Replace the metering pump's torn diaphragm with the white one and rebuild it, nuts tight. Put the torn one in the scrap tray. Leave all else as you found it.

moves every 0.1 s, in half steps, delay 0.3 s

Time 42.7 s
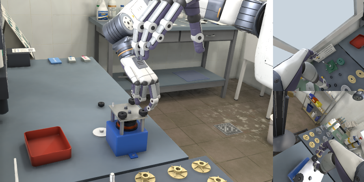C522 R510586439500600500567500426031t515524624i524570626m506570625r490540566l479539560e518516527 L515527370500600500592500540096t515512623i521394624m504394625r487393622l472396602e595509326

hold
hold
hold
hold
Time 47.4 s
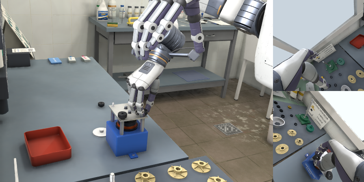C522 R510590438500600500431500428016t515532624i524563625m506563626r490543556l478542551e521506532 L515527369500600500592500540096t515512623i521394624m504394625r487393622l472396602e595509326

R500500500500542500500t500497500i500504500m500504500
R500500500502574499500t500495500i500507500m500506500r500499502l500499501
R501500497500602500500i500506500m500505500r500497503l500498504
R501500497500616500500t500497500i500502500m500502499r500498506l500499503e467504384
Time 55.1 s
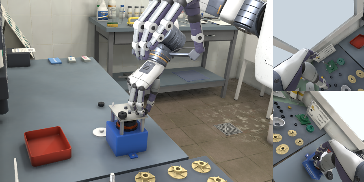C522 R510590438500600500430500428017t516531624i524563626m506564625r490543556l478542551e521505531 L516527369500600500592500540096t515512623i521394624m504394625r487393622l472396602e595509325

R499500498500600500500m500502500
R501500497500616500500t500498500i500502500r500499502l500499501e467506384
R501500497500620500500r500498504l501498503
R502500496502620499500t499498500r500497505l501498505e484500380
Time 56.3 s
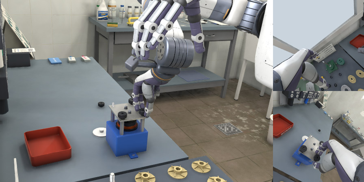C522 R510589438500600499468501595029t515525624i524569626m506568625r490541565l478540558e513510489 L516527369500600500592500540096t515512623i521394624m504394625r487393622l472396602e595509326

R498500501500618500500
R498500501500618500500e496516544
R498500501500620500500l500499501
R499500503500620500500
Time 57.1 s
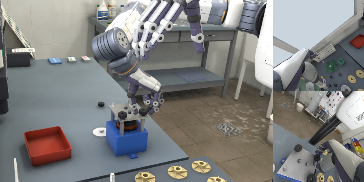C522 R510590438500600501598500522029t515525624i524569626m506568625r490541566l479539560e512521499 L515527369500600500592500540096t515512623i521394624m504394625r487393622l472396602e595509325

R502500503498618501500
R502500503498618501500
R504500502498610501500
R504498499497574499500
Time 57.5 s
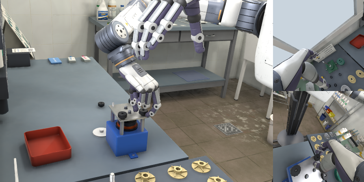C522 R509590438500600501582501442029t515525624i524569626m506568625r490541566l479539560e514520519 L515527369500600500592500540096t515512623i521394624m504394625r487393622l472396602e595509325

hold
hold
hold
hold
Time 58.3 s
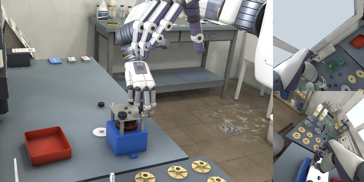C522 R510590438501600500532500405029t515525624i524569626m506568625r490541566l479539560e521516535 L515527369500600500592500540096t515512623i521394624m504394625r487393622l472396602e595509325

R498502501500492500500t500503500i500501500m500501500
R498500501500480500500t500503500m500501500
R498500501500460500500t500503500
R500502500500428500500t500503500e477520452
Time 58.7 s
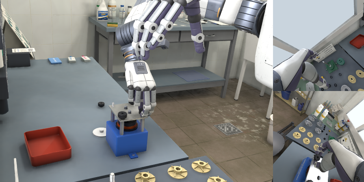C522 R510590438500600500533500406021t515529624i524564625m506565625r490541566l479539560e521516534 L516527369500600500592500540096t515512623i521394624m504394625r487393622l472396602e595509325

R499502498500398500500t500501500i499498500m500498500
R499500498500384500500t501509498i499494499m500493498r500500498l500501498
R501500497502380499500t502518494i499490497m500489496r500500497l501500497
R500500500502380499500t502520493i499489497m500490496l501500497
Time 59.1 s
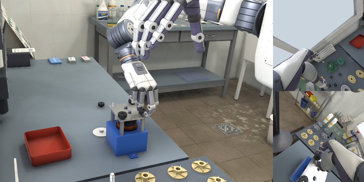C522 R510590439500600500565500424021t515531624i524566625m506567626r490541566l479539560e518519530 L516527370500600500592500540096t515512623i521394624m504394625r487393622l472396602e595509326

R500500500502378499500t501521492i498489497m499489496r500500497l501501497e486496394
R502500499501380502500i498490497r500500497l501500497
R503498501501380502500l500500498
R503498501501380502500r500500497l500500498e504472427
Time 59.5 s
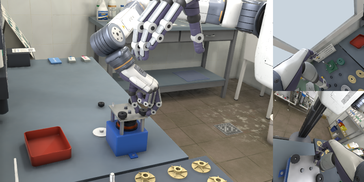C522 R509590438500600499600500497017t516533624i524564625m506565625r490541563l479539557e513522510 L515527369500600500592500540096t515512623i521394624m504394625r487393622l472396602e595509326

R502500499503382501500e508458434
R503498501501380502500m501491496r500501497l500501498e513438445
R501498502500380500500
R501500502502378499500t500519493i499492498m500492497l500501498e510458483
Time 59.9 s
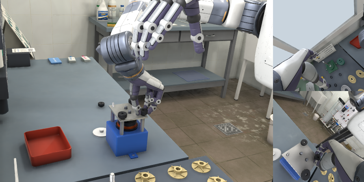C522 R509590438500600499570501572016t516532624i523563625m505564625r490541559l479540554e512519493 L515527369500600500592500540096t515512623i521394624m504394625r487393622l472396602e595509326

R501500502502382499500t501522492i499491497m500491496r499501499
R501500502500380500500r499501499l500501499
R502500503500380500500e505464533
R501500504500382500500t501522492r500501499e502476552
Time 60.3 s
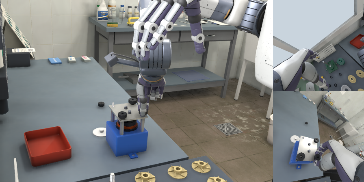C522 R510590437500600500493500600017t516532624i524563625m506564625r490541557l478541552e514510485 L516527369500600500592500540096t515512623i521394624m504394625r487393622l472396602e595509325

R499500503500380500500
R499500503498382501500
R499500503497380499500
R501500504499382498500e512504620
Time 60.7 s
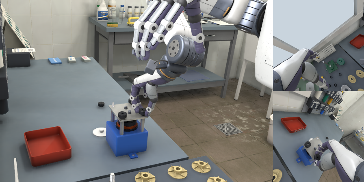C522 R510590437500600501422500562017t516532624i524563625m506564625r490543556l478542551e515504491 L516527369500600500592500540096t515512623i521394624m504394625r487393622l472396602e595509326

R499500503499382498500e517528636
R499500503497382499500
R498500504497388499500
R499498503497426502500
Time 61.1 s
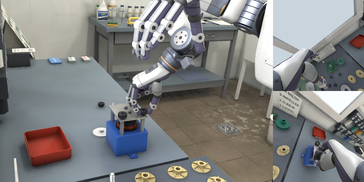C522 R511590438500600501401501484017t516533624i524563625m506564625r490543556l478542551e516502510 L516527369500600500592500540096t515512623i521394624m504394625r487393622l472396602e595509325

R498498501497468499500
hold
Rt500517494i498492498m499491497
Rt499514495i499493498m499493497
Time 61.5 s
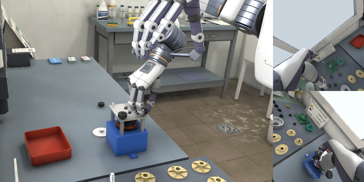C522 R511590438499600501430500428016t516533624i524564625m507565625r490543556l478542551e521505530 L516527370500600500592500540096t515512623i521394624m504394625r487393622l472396602e595509326

R497500499498502501500t499507498i499496499m500496499
R497500499500504500500t501500500i500499500m501500500
R497500499500514500500t500498500i500502500m501502500e494522502
R498500501500532500500t500497500i500504500m500504500
R500502500500560500500t500498500i500504500m500504500
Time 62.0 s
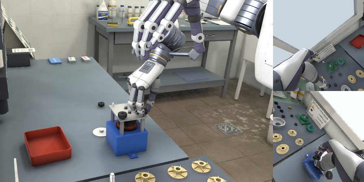C522 R511590438500600500431500428017t515532624i524564625m506565625r490543556l478542551e522505531 L516527369500600500592500540096t515512623i521394624m504394625r487393622l472396602e595509326

R501502497500588500500m500501500
R501500497500608500500t500497500r500499501l500499501e468504396
R501500497500618500500i500499500r500500503
R501500497502620499500t500497500i500499500r500499504l501497503e480500378
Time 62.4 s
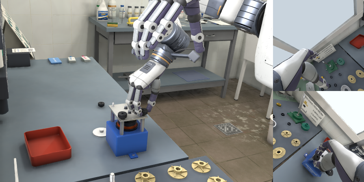C522 R510590439500600500416500445024t516529624i524568625m507569625r490543556l478542551e519509528 L515527370500600500592500540096t515512623i521394624m504394625r487393622l472396602e595509325

R501500497502622499500i499500500m500501500r500499502l501499505
R499500498503620501500r500498506l501499504e494504402
R500502500503620501500i500501500r500499505e502492414
R500500500500620500500l500500502
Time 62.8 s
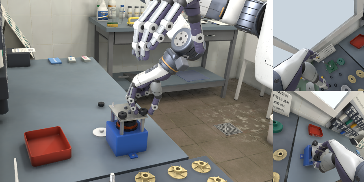C522 R510590438501600499402501520027t515526624i524568625m507568625r490542559l478540553e514510507 L516527369500600500592500540096t515512623i521394624m504394625r487393622l472396602e595509326

R499498498500620500500r500500502
R500500500502620499500r500500502l500500502
R498500501502620499500
R498502501500620500500l501500502
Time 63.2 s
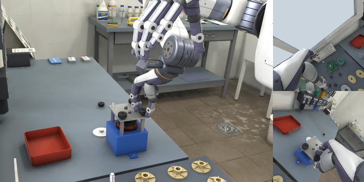C522 R510590438500600499450500586029t515525624i524569625m507569625r490540564l479539557e513510491 L515527369500600500592500540096t515512623i521394624m504394625r487393622l472396602e595509326

R498500501500618500500
R498500501500618500500e495516532
R499500503500618500500
R499500503498618501500
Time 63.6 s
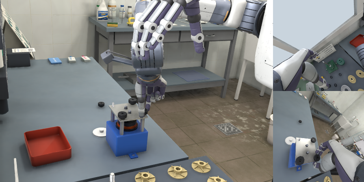C522 R510590438500600500531500595029t515525624i524569625m507569625r490540566l479539559e513517488 L515527369500600500592500540096t515512623i521394624m504394625r487393622l472396602e595509326

R499500503498618501500
R499500503498620501500
R501500502500618500500
R501500502500620500500e519492603
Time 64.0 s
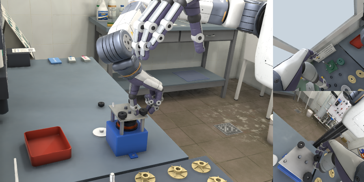C522 R510590438500600500591500542029t515525624i524569625m507569625r490540566l479539560e512520497 L515527369500600500592500540096t515512623i521394624m504394625r487393622l472396602e595509325

R501500502498620501500
R501500502497616502500
R504500502498616501500
R503498501497594499500e531464564
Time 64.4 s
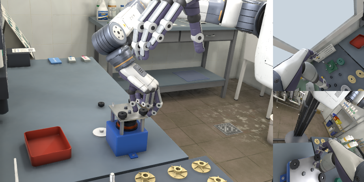C522 R510590438500600501592500460029t515525624i524569625m507569625r490540566l479539560e514521516 L515527369500600500592500540096t515512623i521394624m504394625r487393622l472396602e595509325

R504498499496550501500
R503500498498516501500
hold
hold
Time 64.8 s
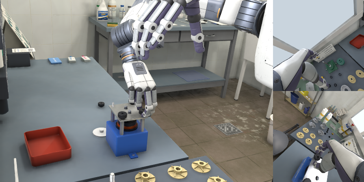C522 R510590439501600501538500407029t515525624i524569625m507569625r490540566l479539560e520516533 L515527370500600500592500540096t515512623i521394624m504394625r487393622l472396602e595509325

hold
hold
R499500503500498500500t500505500i500495500m500495500
R498500501500496500500
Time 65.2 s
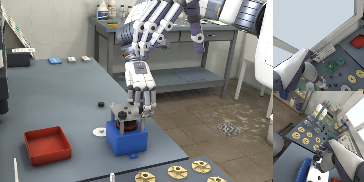C522 R510590438501600500531500405029t515525624i524569625m507569625r490540566l479539560e521514534 L515527369500600500592500540096t515512623i521394624m504394625r487393622l472396602e595509325

R498500501500494500500i500495500m500495500
R498500501501492502500t499504500i500495500m499500500
R498500501500480500500i499500500
R498502501500460500500t500502499i499497499m500497499
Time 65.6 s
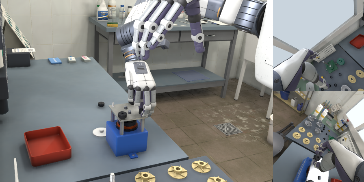C522 R510590438500600500532500405023t516529624i524565625m507567626r490540566l479539560e521515534 L516527369500600500592500540096t515512623i521394624m504394625r487393622l472396602e595509326

R498502501500428500500t501510497i499492498m500492497r500500498l500500498
R497502499501400502500t501514495i499489497m500490496r500500497l500500497
R499502498502384499500t500515495i498489497m500489496r500500497l501500497
R499500498502380499500t500517494i498489496m500489496r500500497l501500497
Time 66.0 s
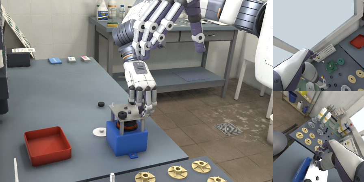C522 R510589439500600500546500411020t516531624i524565626m506566626r490540566l479539560e520517532 L516527369500600500592500540096t515512623i521394624m504394625r487393622l472396602e595509325

R500500500500380500500t500519493i498489496m500488495r500500497
R500500500500380500500m499489496r500500497l500500498e486494398
R499500498500380500500r500500497l500500498
R499500498503382501500t501518494i498492498m500490497l500501498
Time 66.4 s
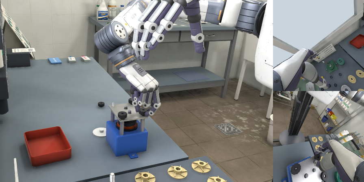C522 R510590438500600500594500466017t516532624i524562625m506565625r490540563l479539556e514521516 L515527369500600500592500540096t515512623i521394624m504394625r487393622l472396602e595509326

R502500499501380502500t501520493i498491497m500489496r500501497l500501498e502486424
R502498499501382502500l500501498e508460437
R502498499500380500500e512442443
R502500499501380502500t500520493r499501499l500501499e514442457
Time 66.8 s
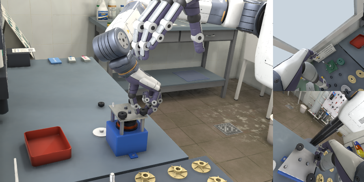C522 R509590438500600499588500547016t516532624i524562625m506564625r490540559l479540554e512520497 L515527369500600500592500540096t515512623i521394624m504394625r487393622l472396602e595509326

R503500501501380502500t499518494i499492497m500491496l500501499
R503500501500382500500t499516495i499493498m500492497r500501499e508462502
R501498502502382499500t499518493i499492497m500491496r500501499
R502498503502380499500t499520493i498491497m500490496
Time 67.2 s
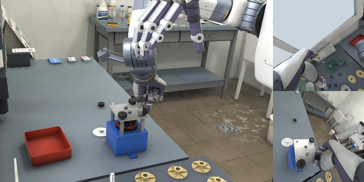C522 R509590438500600500524500597016t516532624i523562625m506564625r490541557l478541552e514511486 L515527369500600500592500540096t515512623i521394624m504394625r487393622l472396602e595509326

R502498503500380500500t499521492r500501499
R502498503500380500500
R502496503500382500500
R501496504499380498500
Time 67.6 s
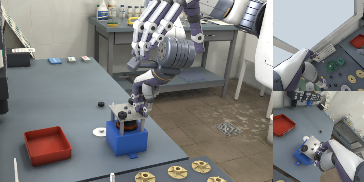C522 R510590437500600500444500583016t516531624i524561625m505563625r490542556l478541551e515504488 L515527369500600500592500540096t515512623i521394624m504394625r487393622l472396602e595509325

R502496506499382498500e510510626
R502496506497380499500
R499496506497382499500
R499494506497388499500
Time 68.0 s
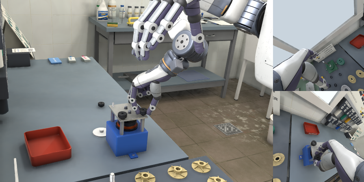C522 R510589437500600501401500515016t516532624i523562625m505563625r490543556l478541551e516500503 L515527369500600500592500540096t515512623i521394624m504394625r487393622l472396602e595509326

R498494504496428501500t498520493
R497496502497470499500
hold
hold
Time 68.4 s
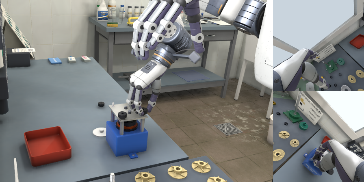C522 R511589438500600501422501438016t516532624i524562625m506564625r490543556l478541551e521502527 L515527370500600500592500540096t515512623i521394624m504394625r487393622l472396602e595509326

hold
R498490501e501504509
R498480504e506506515
R492472513499508498500e510510529
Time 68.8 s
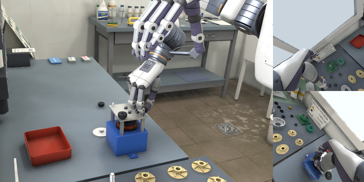C522 R511589438500600501431500427016t515532624i523562625m506565626r490543556l478541551e522502530 L516527369500600500592500540096t515512623i521394624m504394625r487393622l472396602e595509326

R485470527499514498500t500512496i499494498m501491496e515518540
R470476552500522500500e523540566
R454486575500526500500e533552577
R445496590500532500500t501514496i499495499e541542578
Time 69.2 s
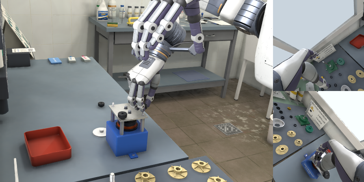C522 R510585439500600500430500429016t513532624i523562625m506565626r490543556l478541551e523503533 L515527369500600500592500540096t515512623i521394624m504394625r487393622l472396602e595509326

R441500595500532500500e546526571
R443502594500534500500e547532565
R445504593500534500500e546540561
R446516592500532500500t502515495e540536545
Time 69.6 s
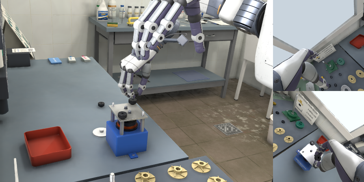C522 R502582452500600500419500442017t513531624i524561625m507565625r490543556l478541551e529511547 L515527369500600500592500540096t515512623i521394624m504394625r487393622l472396602e595509325

R447532589500532500500t503514496
R453554577500532500500
R461572563501532502500i499495498
R469588547503532501500
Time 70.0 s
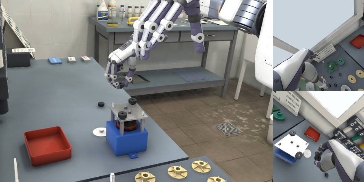C522 R491583471500600500408500462017t513531624i524561625m507565625r490543556l478541551e538518559 L516527369500600500592500540096t515512623i521394624m504394625r487393622l472396602e595509325

R479598536503534501500m499492497
R486600522500532500500t502516495i499494498m499491497
R492594513500528500500t502519494i499492498m499490496
R497578507500522500500t501516495i499493498m500491497
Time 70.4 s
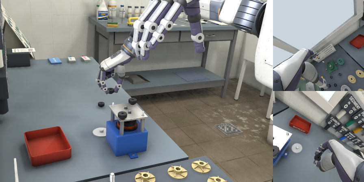C522 R482597485500600500401500484017t515531624i524562625m507564625r490543556l478541551e540522561 L516527370500600500592500540096t515512623i521394624m504394625r487393622l472396602e595509325

R499554503501516502500t501514495i499494498
R500536500t501513496
R499522498
R500510500
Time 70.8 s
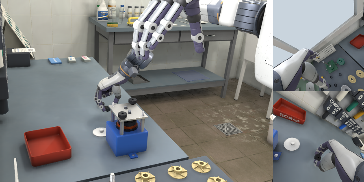C522 R480615488501600500400501503016t515532624i524562625m506565625r490543556l478541551e534527555 L515527369500600500592500540096t515512623i521394624m504394625r487393622l472396602e595509325

hold
Rt502515495
Rt501514496m499492497
hold
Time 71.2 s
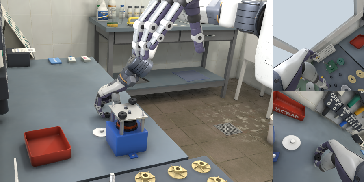C522 R480621488500600501400500507017t515531624i524561625m506564625r490543556l478541551e532529553 L515527369500600500592500540096t515512623i521394624m504394625r487393622l472396602e595509325

R500502500500502500500t501507498i499497499m500496498
Rt500499500i500499500m501500500
R500500500500504500500t500498500i500502500m501502500
R500500500499504498500t500496500i500504500m500504500
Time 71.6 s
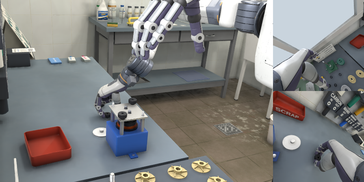C522 R480621488500600501400500507017t515532624i524561625m506565625r490543556l478541551e532529553 L515527369500600500592500540096t515512623i521394624m504394625r487393622l472396602e595509325

R500494500t500495500i500507500m500505500r500499502l500499501
R500482500r500497503l501497503
R499464498501516502500m500501500r500498506l501498505
R499448498501544502500r500499504
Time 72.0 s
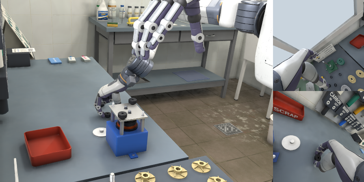C522 R480621488500600500400500509022t515529624i524564625m507567625r490543556l478541551e532530553 L515527369500600500592500540096t515512623i521394624m504394625r487393622l472396602e595509325

R499434496500576500500r500500503
R502426492500598500500r500500502l500500502
R503420483500610500500r500500502
R504418478500614500500r500500502l500500502e448478417 Le502500499
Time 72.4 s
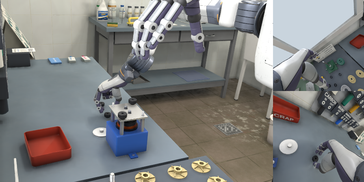C522 R480614488500600500402500522030t515525624i524569625m506570625r490540561l479539555e531528552 L516527370500600500592500540096t515512623i521394624m504394625r487393622l472396602e595509325

R509424470501614497500r500500502e452470407
R512428461501616497500r500500502l500500502e457448401
R513434448502616499500r500500502e464428389
R513444438502616499500e474428390
